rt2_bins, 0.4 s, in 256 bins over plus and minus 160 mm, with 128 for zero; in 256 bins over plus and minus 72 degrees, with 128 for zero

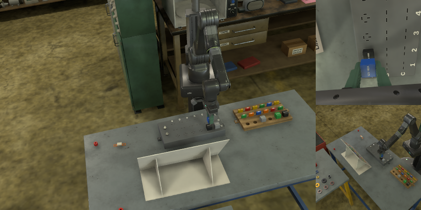R 593 27 119, 0 0 -100, -97 -24 0, 27. Base. Camera 1976 -102 1406, -76 -8 -64, -2 100 -9

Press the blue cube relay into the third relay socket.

0 136 93 105 128 128 128 255 128 128 128
